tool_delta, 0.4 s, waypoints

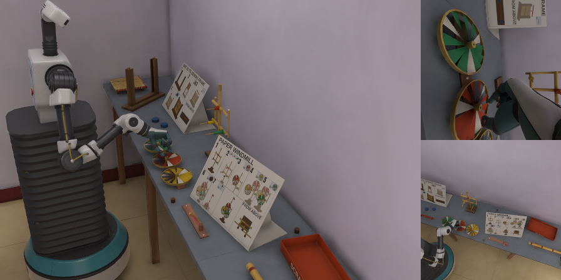R -199 1074 1900, 48 79 -38, 63 0 78, 17, tips 15 24 125, 15 69 126, 6 44 74, -10 40 66, -21 39 60. Base. Camera 1917, 0 47 88, 100 -1 0

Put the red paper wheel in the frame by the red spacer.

R513499518500498499494t500502500i500497500m500500500r500500499l500501500 B500500500
